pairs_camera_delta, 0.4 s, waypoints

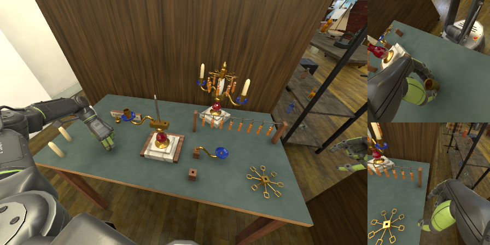R 478 110 433, -46 51 73, 41 -61 68, 34, tips 15 13 124, 16 80 126, 6 43 74, -10 40 66, -21 39 59. L -376 112 683, 0 74 67, -85 -36 40, 21, tips 15 -29 124, 24 -66 125, 6 -65 125, -10 -40 59, -21 -40 54. Base. Head 24 42. Camera 573, 0 -74 -67

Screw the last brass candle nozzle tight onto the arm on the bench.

R: position x=+0 y=+0 z=+0 rotation rx=+0.0 ry=+0.0 rz=+0.0 grip=-1 thumb thumb_x=+0 thumb_y=+0 thumb_z=+0 index index_x=+0 index_y=+0 index_z=+0 middle middle_x=+0 middle_y=+0 middle_z=+0 ring ring_x=+0 ring_y=+0 ring_z=+0 little little_x=+0 little_y=+0 little_z=+0 | L: position x=+12 y=-35 z=-42 rotation rx=-0.1 ry=-1.2 rz=-1.1 grip=-15 thumb thumb_x=+1 thumb_y=-12 thumb_z=-3 index index_x=-1 index_y=+6 index_z=-2 middle middle_x=+0 middle_y=+4 middle_z=-2 ring ring_x=+0 ring_y=-1 ring_z=-2 little little_x=+0 little_y=-1 little_z=-2 | base forward=+0 left=+0 turn_left=+0.0
